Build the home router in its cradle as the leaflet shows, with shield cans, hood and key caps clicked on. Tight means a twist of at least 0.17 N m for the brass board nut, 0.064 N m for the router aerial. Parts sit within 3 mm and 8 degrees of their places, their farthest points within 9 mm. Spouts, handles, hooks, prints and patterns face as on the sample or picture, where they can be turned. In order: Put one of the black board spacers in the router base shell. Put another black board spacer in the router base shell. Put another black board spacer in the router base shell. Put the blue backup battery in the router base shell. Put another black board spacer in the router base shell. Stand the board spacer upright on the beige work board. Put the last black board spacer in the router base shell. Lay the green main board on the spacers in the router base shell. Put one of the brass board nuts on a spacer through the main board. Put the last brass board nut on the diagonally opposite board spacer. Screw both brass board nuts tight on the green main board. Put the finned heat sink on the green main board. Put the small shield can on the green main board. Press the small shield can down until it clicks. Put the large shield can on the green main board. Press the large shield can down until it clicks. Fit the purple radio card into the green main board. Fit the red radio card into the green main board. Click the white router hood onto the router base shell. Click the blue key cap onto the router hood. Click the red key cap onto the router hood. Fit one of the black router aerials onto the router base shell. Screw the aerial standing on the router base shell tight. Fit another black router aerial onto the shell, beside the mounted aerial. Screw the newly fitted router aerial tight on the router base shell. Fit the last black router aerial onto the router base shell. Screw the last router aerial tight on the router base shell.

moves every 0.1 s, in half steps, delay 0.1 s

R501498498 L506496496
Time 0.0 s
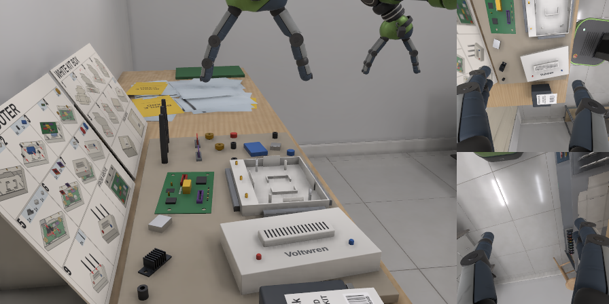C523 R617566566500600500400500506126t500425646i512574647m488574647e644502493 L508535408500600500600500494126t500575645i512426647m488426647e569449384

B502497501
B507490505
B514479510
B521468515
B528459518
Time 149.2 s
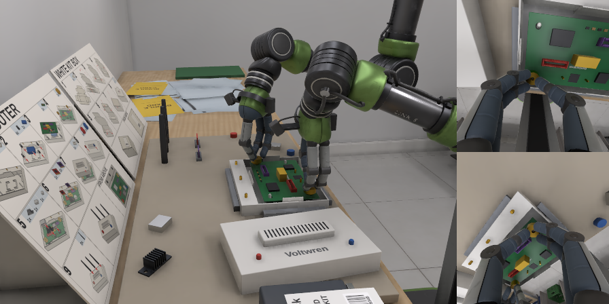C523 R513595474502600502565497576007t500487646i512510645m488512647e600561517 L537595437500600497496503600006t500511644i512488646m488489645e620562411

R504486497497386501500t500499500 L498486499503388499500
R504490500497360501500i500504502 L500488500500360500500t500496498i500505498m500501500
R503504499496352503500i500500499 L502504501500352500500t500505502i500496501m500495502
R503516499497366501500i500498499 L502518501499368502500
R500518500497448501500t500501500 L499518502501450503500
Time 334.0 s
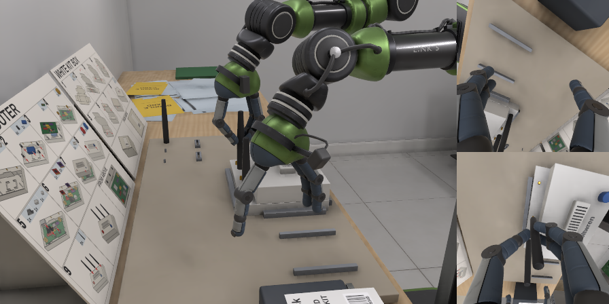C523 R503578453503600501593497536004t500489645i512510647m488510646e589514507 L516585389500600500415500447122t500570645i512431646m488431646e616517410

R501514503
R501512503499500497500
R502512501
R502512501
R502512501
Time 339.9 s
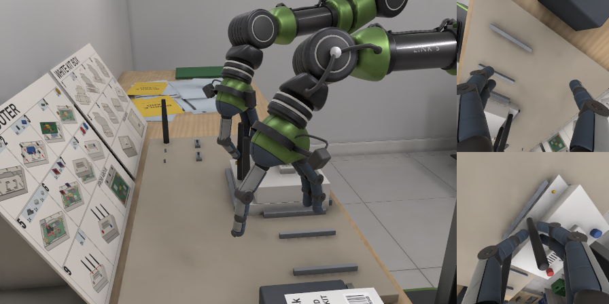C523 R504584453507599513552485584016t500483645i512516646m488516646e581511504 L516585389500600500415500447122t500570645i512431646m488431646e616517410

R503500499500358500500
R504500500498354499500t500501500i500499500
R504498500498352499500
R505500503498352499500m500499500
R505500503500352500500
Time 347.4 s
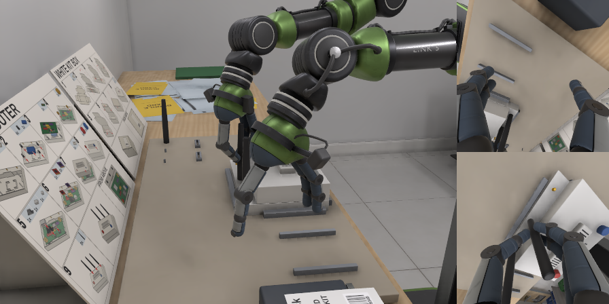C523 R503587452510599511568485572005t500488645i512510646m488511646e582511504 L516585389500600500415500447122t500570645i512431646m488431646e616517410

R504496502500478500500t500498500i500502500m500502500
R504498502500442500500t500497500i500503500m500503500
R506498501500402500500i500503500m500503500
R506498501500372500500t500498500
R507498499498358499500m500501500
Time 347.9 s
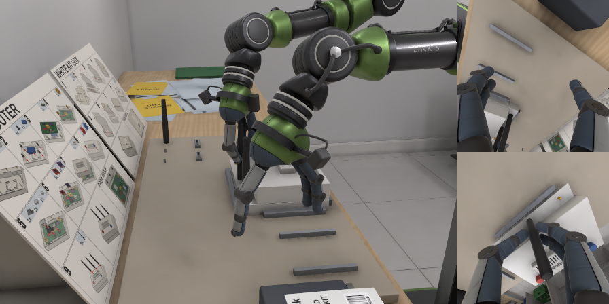C523 R504587453504599515526485595013t500484645i512514646m488515646e579510503 L516585389500600500415500447122t500570645i512431646m488431646e616517410

R504498500498352499500
R506498501498352499500m500499500
R504498502498352499500t500499500i500502500m500501500
R505498503499352497500
R505498504499352497500
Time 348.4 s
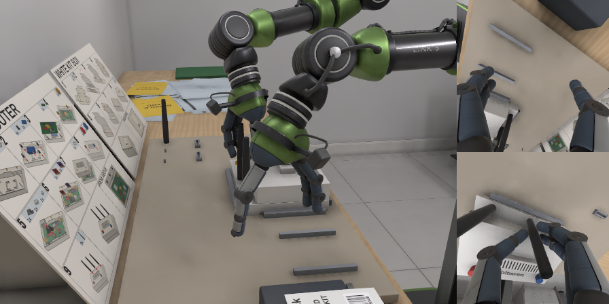C523 R504587453489599510427485566015t500483645i512515646m488515646e571506499 L516585389500600500415500447122t500570645i512431646m488431646e616517410

R505498504501352498500
R504498506501354498500i500501500
R502498505501352498500
R502498505501352498500
R500496504501352498500m500501500
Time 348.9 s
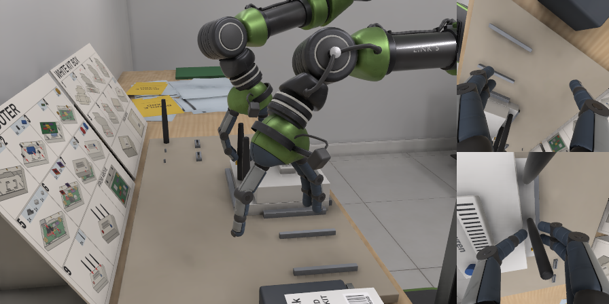C523 R504587453486599495408486464016t500483645i512516646m488516646e565502493 L516585389500600500415500447122t500570645i512431646m488431646e616517410

R500498504501354498500
R498498504501354498500
R498498504500352500500
R498498504500352500500
R498498504500352500500
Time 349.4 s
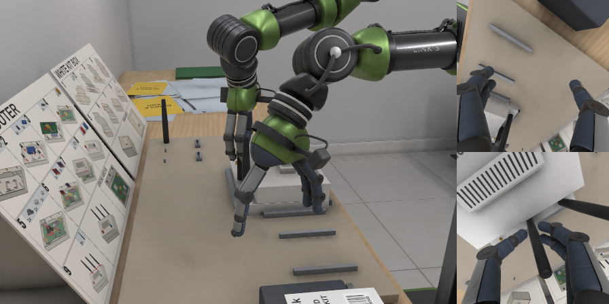C523 R504587453497599486479486403017t500483645i512516646m488517646e568503492 L516585389500600500415500447122t500570645i512431646m488431646e616517410

R499498502502352501500
R498498499502352501500
R498498499502352501500
R499498497500354500500
R501500498500354500500
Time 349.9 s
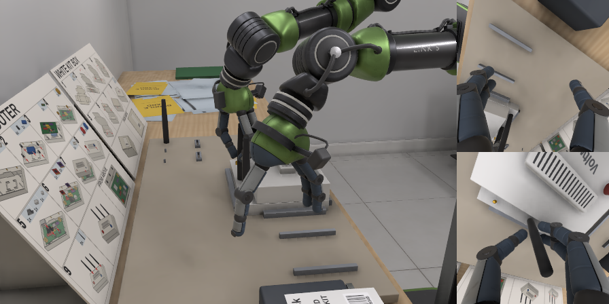C523 R503586453513599493583485446017t500483645i512516646m488517646e578509498 L516585389500600500415500447122t500570645i512431646m488431646e616517410

R501498498497358501500
R501498498497362501500
R500498500499396502500
R498498499498440504500
R499500502499478502500
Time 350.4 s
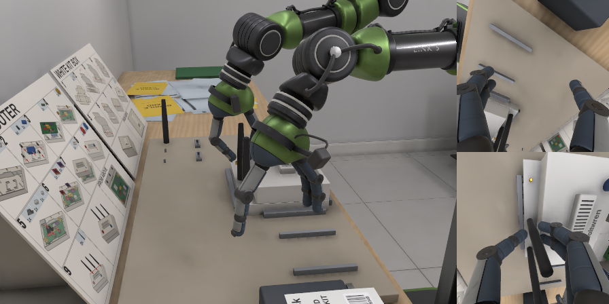C523 R503586453514599505594486530017t500483645i512516646m488517646e582511502 L516585389500600500415500447122t500570645i512431646m488431646e616517410

hold
hold
hold
R504498502500502500500t500504500i500496500m500496500
hold
R504498502500504500500t500504500
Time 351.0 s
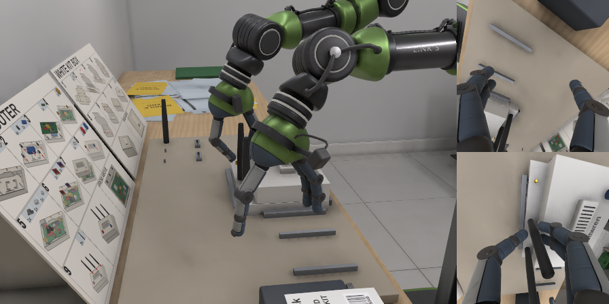C523 R503586453513599505594486531012t500485645i512514646m488514646e583511503 L516585389500600500415500447122t500570645i512431646m488431646e616517410

R502498501500508500500t500504500i500496500m500496500
R502498501500520500500t500499500i500496500
R502500501500536500500t500499500m500499500
R503500504500572500500t500503499i500499500
R504500506500608500500t500509497i500497499m500496499
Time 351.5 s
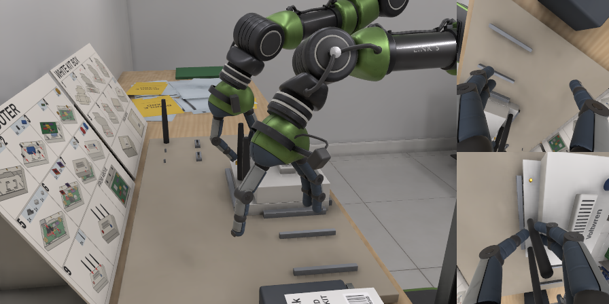C523 R503586453514599502598485512008t500486646i512510646m488513646e582511502 L516585389500600500415500447122t500570645i512431646m488431646e616517410

R504498506500634500500t500511496i500495498m500493498
R504498506502644501500t500512495i500494497m500493497
R505498504502646501500t500512495i500493497m500493497
R506498505502646501500t500512495i500493497m500492497
R507498503502646501500
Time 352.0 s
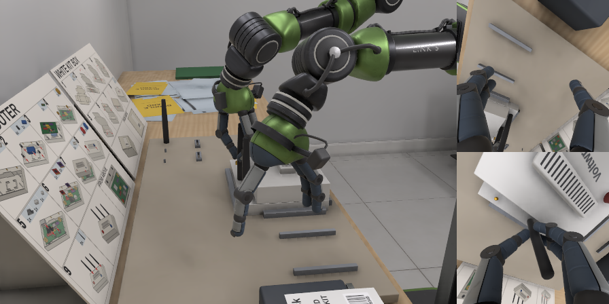C523 R503587454509599488560485422005t500488645i512510646m488511646e577508496 L516585389500600500415500447122t500570645i512431646m488431646e616517410

R507498503500646500500
R506498501501646498500
R506498501501646498500
R507498499501646498500
R507498499501646498500
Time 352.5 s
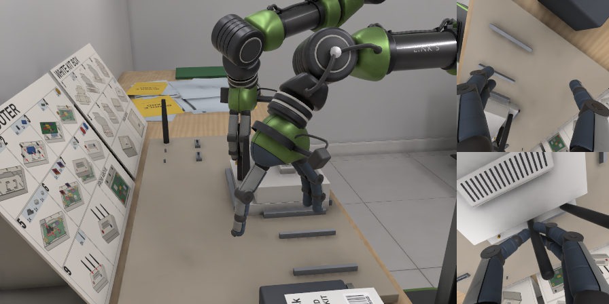C523 R504587454495599486469486406005t500488645i512510646m488511646e570504493 L516585389500600500415500447122t500570645i512431646m488431646e616517410

R505498498499646497500
R504498497498646499500
R504498497498646499500
R502498496498646499500
R502498496496646498500
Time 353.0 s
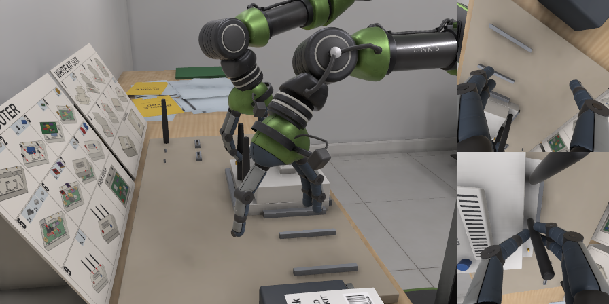C523 R505587453485599500401485494005t500488645i512510646m488511646e566502494 L516585389500600500415500447122t500570645i512431646m488431646e616517410

R500498496496646498500
R499498497497646501500
R499498497497648501500
R498498499497648501500
R497498501497648501500
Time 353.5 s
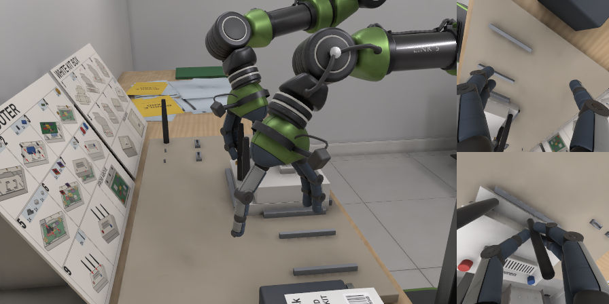C523 R504587452493599513449485584005t500488645i512510646m488511646e573507500 L516585389500600500415500447122t500570645i512431646m488431646e616517410

R497498501497646501500
R496498503499646502500
R498498504498644504500
R498498504498636504500
R499498502498598504500
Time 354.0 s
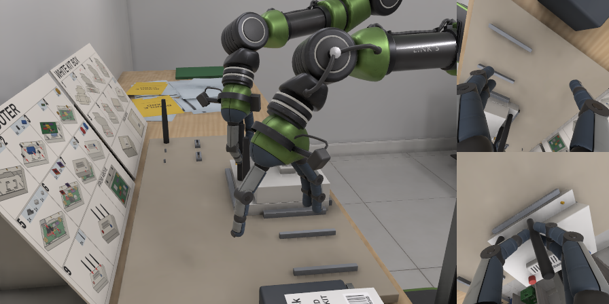C523 R503587452508599513549485586005t500488645i512509646m488510646e581511504 L516585389500600500415500447122t500570645i512431646m488431646e616517410

hold
R502498501499518502500
hold
hold
Rt500509496i500494497m500494497
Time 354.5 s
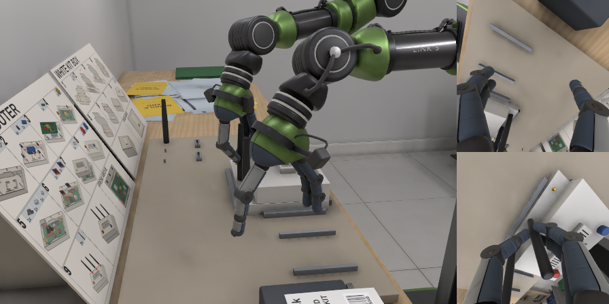C523 R503587452510599510568486572005t500488645i512509646m488511646e582511504 L516585389500600500415500447122t500570645i512431646m488431646e616517410

R504498502500496500500t500504499i500498499m500498499
R504498502500492500500t500499500i500501500m500501500
R504498502500478500500t500498500i500502500m500502500
R504498500500442500500t500497500i500503500m500503500
R506498501500402500500t500497500i500504500m500504500
R506498501500372500500
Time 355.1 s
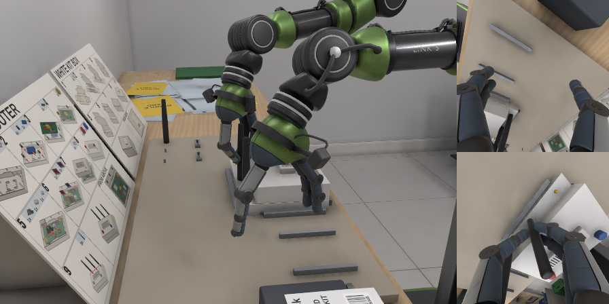C523 R504587452508599512552485584011t500485645i512512646m488513646e581511504 L516585389500600500415500447122t500570645i512431646m488431646e616517410

R504498500498358499500
R504498500498352499500
R504498500498352499500
R505498503498352499500t500499500i500501500m500501500
R505498503498352499500i500502500
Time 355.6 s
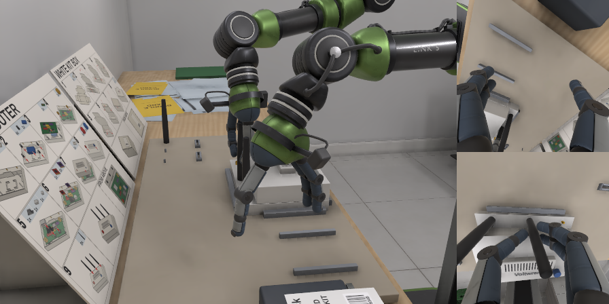C523 R504587452493599513452485587015t500483645i512515646m488516646e573507500 L516585389500600500415500447122t500570645i512431646m488431646e616517410

R505498504500352500500
R505496504500352500500i500502501
R504496506500352500500
R502496505501352498500
R502498505501354498500
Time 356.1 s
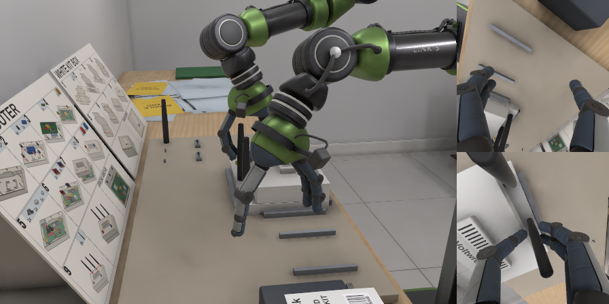C523 R504587453485599499401485496017t500482645i512517647m488516646e566503495 L516585389500600500415500447122t500570645i512431646m488431646e616517410

R500498504501354498500
R500498504501354498500
R500498504502352501500
R498498504502352501500
R499498502502352501500
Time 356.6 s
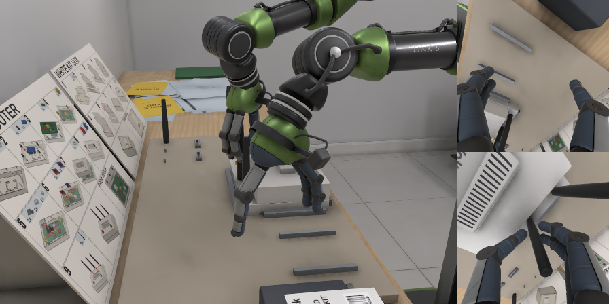C523 R504586454494599487458485410017t500482645i512517647m488516646e569503492 L516585389500600500415500447122t500570645i512431646m488431646e616517410

R497498501502352501500
R499498502502352501500
R497498501500352500500
R498498499500352500500
R498498499499352502500
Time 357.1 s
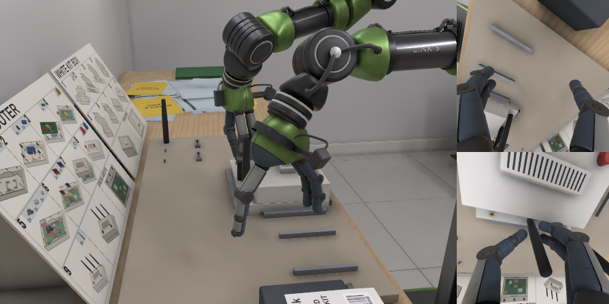C523 R503586453510599489561485422017t500482645i512517647m488516646e577508497 L516585389500600500415500447122t500570645i512431646m488431646e616517410

R501498498499354502500
R501498498499358502500
R502498496499362502500
R499498497498396504500
R498498499498440504500
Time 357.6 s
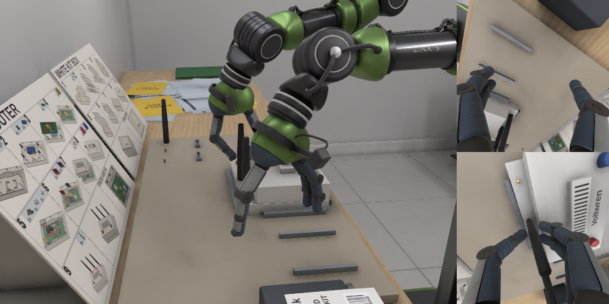C523 R503586453515599503598485516017t500482645i512517647m488516646e582511502 L516585389500600500415500447122t500570645i512431646m488431646e616517410

hold
hold
hold
R503500504500502500500t500502500i500498500m500499500
Rt500505500i500494500m500496500
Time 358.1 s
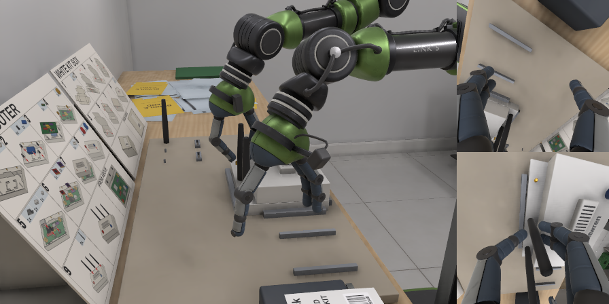C523 R503586453513599504594486532017t500483645i512517647m488516646e583511503 L516585389500600500415500447122t500570645i512431646m488431646e616517410

R503498504500506500500
R501498503500510500500t500505500i500494500m500496500
R501498503500520500500t500501500i500494500m500496501
R501498503500534500500i500494500m500501500
R503498504500564500500t500504499i500497499m500498499
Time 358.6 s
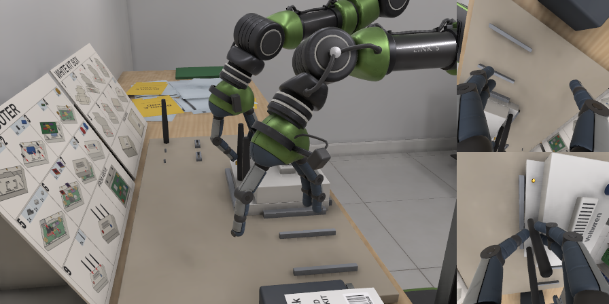C523 R503586453513599503597486521008t500486646i512510648m488513647e583511503 L516585389500600500415500447122t500570645i512431646m488431646e616517410

R502500505501594498500t500511495i500494496m500493496
R502500505501616498500t500515493i500492495m500490496
R504500506502626501500t500515493i500490495m500490496
R505498504502628501500t500516493i500489495m500488496
R505498504502628501500t500517493i500488495m500487495
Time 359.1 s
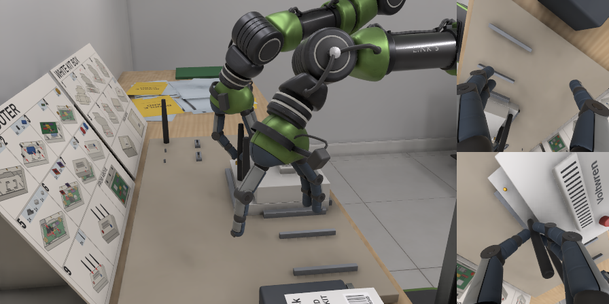C523 R503587454512599492582486445004t500489645i512508646m488512646e579509498 L516585389500600500415500447122t500570645i512431646m488431646e616517410

R505496503500626500500t500517492
R505498503502626501500
R505498503502626501500t500516492
R505498503500622500500
R504496502500608500500
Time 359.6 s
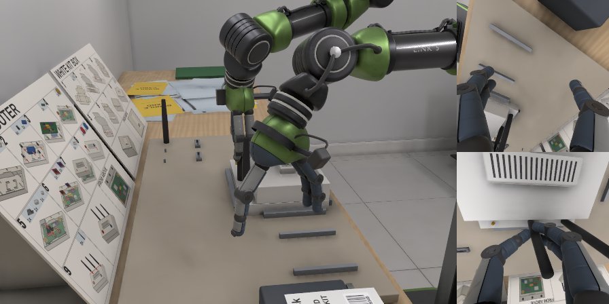C523 R504587454502599486513486402003t500489645i512508646m488512646e573506494 L516585389500600500415500447122t500570645i512431646m488431646e616517410

R504498502501590498500
R502496501501576498500
R502496501500570500500
R502496501500570500500m500486494
R502496501499568502500
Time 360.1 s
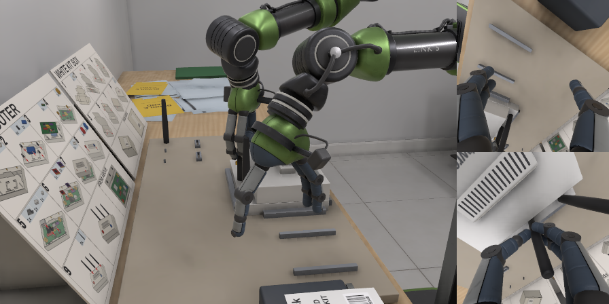C523 R505587454493599489447487416002t500490644i512506645m488513646e567502492 L516585389500600500415500447122t500570645i512431646m488431646e616517410

R502498501498556499500t500515493i500492496m500484493
R500498500497540501500
R499496502498528499500
R499496502499524502500
R499496502499524502500
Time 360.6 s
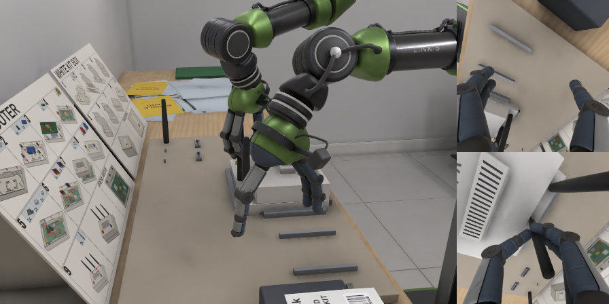C523 R505587453490599492424487436001t500491644i512504645m488513647e566501492 L516585389500600500415500447122t500570645i512431646m488431646e616517410

R499496502499524502500i500494497m500482492
R501498503500498500500
hold
hold
R501498503
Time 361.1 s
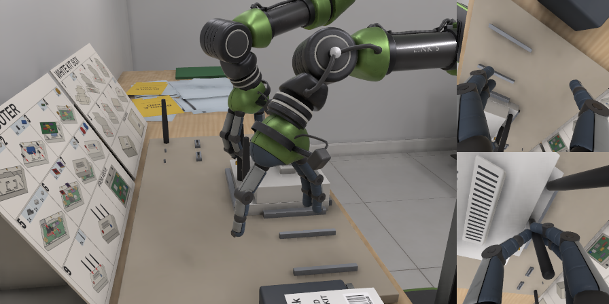C523 R505587453490599493422488438001t500491644i512504645m488514647e566501492 L516585389500600500415500447122t500570645i512431646m488431646e616517410

hold
R501498503497502501500
R502498501497520501500t500513494m500481491
R502498501498540499500
R502498501500540500500
R502498501i500495498m500480491
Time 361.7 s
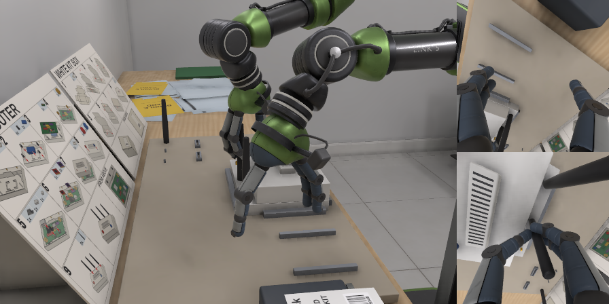C523 R505587453489599494413488452000t500491644i512504645m488514647e565501492 L516585389500600500415500447122t500570645i512431646m488431646e616517410

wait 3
Rt500507497i500498499m500488495
Rt500501500i500499500m500499500
Rt500499500i500501500m500501500
Rt500497500i500503500m500502500
Rt500496500i500504500m500503500
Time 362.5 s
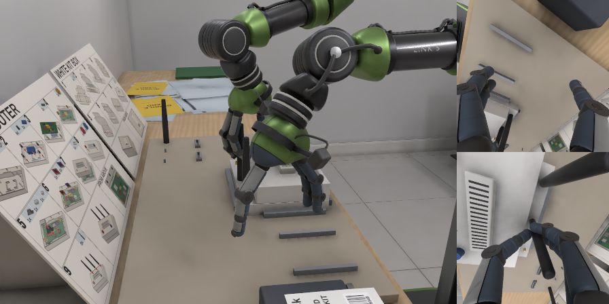C523 R505587453489599495411488455004t500489644i512504645m488517647e565501492 L516585389500600500415500447122t500570645i512431646m488431646e616517410

Rt500492500i500513500m500506499
Rt500489501i500521501m500511499
Rt500490501i500524502
Rt500493501i500521502m500503500
Ri500505501m500498500
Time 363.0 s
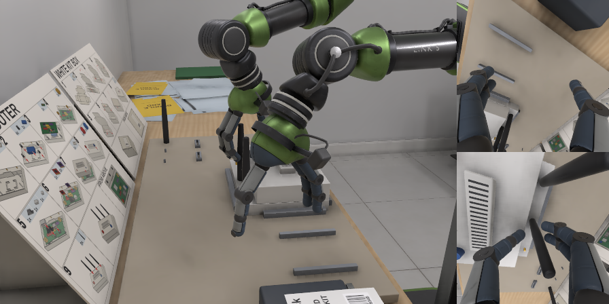C523 R505587453489599495411488455033t500477645i512527646m488527646e565501492 L516585389500600500415500447122t500570645i512431646m488431646e616517410

Ri500497500
Ri500494500
hold
R502498501
R502492501495500506500
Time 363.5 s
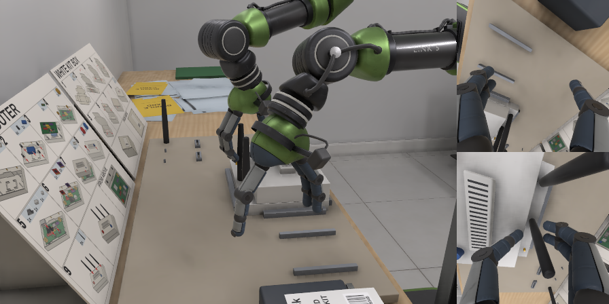C523 R505587453489599495411488455031t500476645i512524646m488524646e565501492 L516585389500600500415500447122t500570645i512431646m488431646e616517410

R503480504490500517500
R505456504482500529500
R508422506475500539500
R506398512474496545500
R495392524480484546500
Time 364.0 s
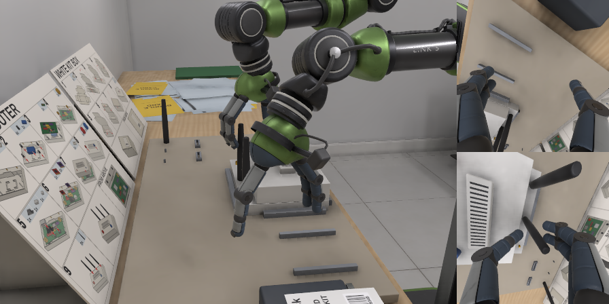C523 R505575454469593482417464458031t500476645i512524646m488524646e581511503 L516585389500600500415500447122t500570645i512431646m488431646e616517410

R477408542497466543500
R457442562520446532500
R443474577541432517500
R435492584553426501500
R435498584555424486500
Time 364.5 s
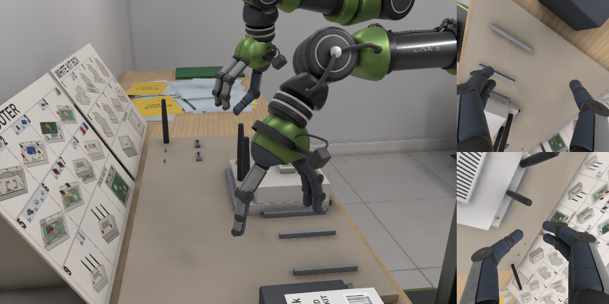C523 R496563466459589478448458426031t500476645i512524646m488524646e585513507 L516585389500600500415500447122t500570645i512431646m488431646e616517410

R437496581552424470500
R438496579548422461500
R437496581540420459500
R438498583529416467500
R438498588520412481500
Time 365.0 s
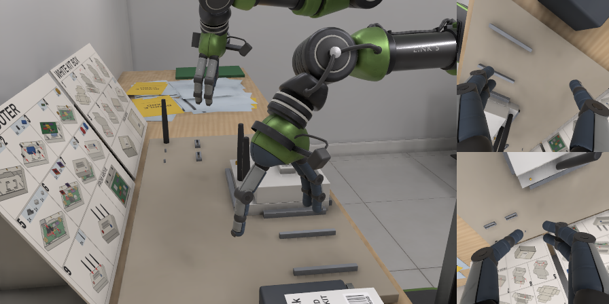C523 R482563484491599494496494400031t500476645i512524646m488524646e567505503 L516585389500600500415500447122t500570645i512431646m488431646e616517410

R438498592512408493500
R436500596508406497500
R435498595504406500500
R435500595504406500500
R434500592503406499500
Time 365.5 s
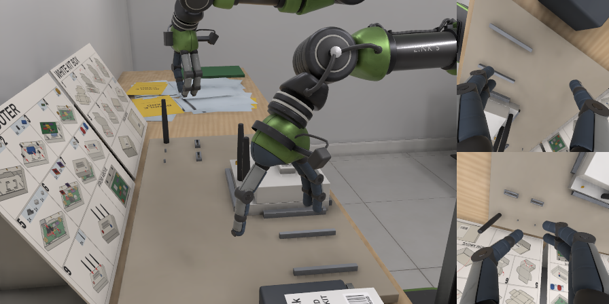C523 R468563504499600497561498421031t500476645i512524646m488524646e564505510 L516585389500600500415500447122t500570645i512431646m488431646e616517410

R434500592503406499500
R435502591500408500500
R439514586500414500500
R449530573500428500500
R466544548499452502500
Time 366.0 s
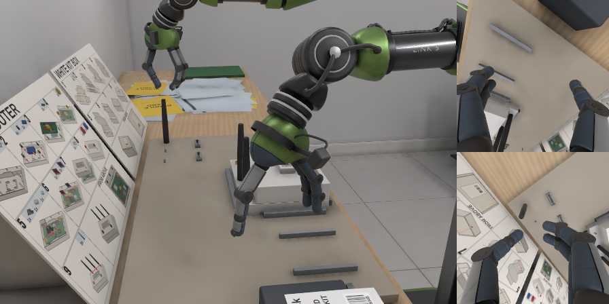C523 R455565521503600499595497470031t500476645i512524646m488524646e558502518 L516585389500600500415500447122t500570645i512431646m488431646e616517410

R484546524499474502500
R497532507
hold
hold
hold
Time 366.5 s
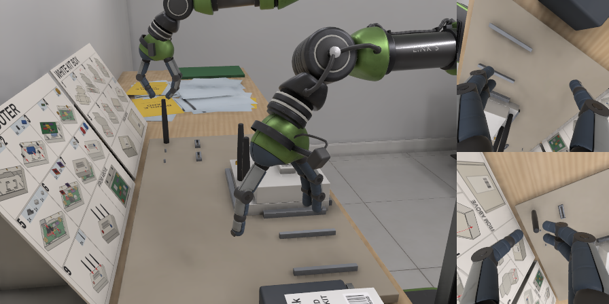C523 R452572526502600499599498486031t500476645i512524646m488524646e553498522 L516585389500600500415500447122t500570645i512431646m488431646e616517410

hold
hold
R504498497
hold
hold
hold
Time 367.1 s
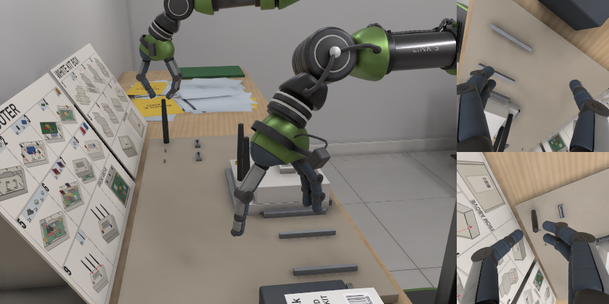C523 R452572525502600499599498485031t500476645i512524646m488524646e553498522 L516585389500600500415500447122t500570645i512431646m488431646e616517410

R503512499t500502500i500498500m500498500
R503530499t500505500i500496500m500496500
R503554499m500496500
R503568499503500499500t500501500i500500501m500500501
R503568499t500505498i500496499m500496499
R503558499t500501500i500498500m500498500
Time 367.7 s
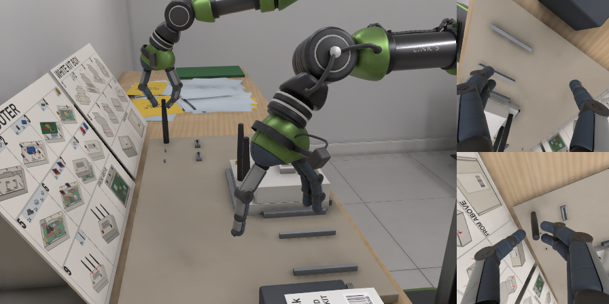C523 R452582525503600500599497485024t500480645i512521647m488521647e548495521 L516585389500600500415500447122t500570645i512431646m488431646e616517410

R503542499t500505499i500496499m500496499
R503528499499500502500t500510497i500493498m500492498
R504514500t500498501i500500501m500500501
Ri500502501m500502501
hold
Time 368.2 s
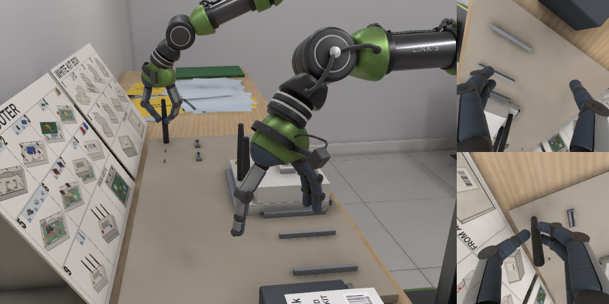C523 R452590525503600500599497485014t500485644i512516646m488516646e543490521 L516585389500600500415500447122t500570645i512431646m488431646e616517410

hold
hold
hold
hold
R504496500
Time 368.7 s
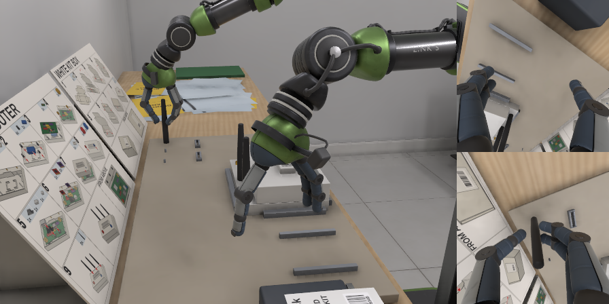C523 R452590525503600500599497485021t500480646i512518646m488518647e543490521 L516585389500600500415500447122t500570645i512431646m488431646e616517410

hold
hold
R504496500
hold
hold
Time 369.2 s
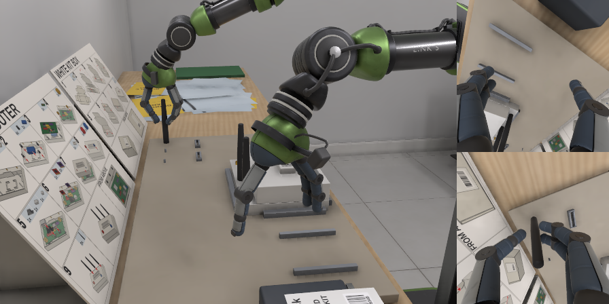C523 R452590525502600500599497485021t500480646i512518646m488518647e543490521 L516585389500600500415500447122t500570645i512431646m488431646e616517410

hold
Rt500505500i500495500m500495500
hold
Rt500505500i500495500m500495500
Rt500505500i500495500m500495500
Rt500505500i500495500m500495500
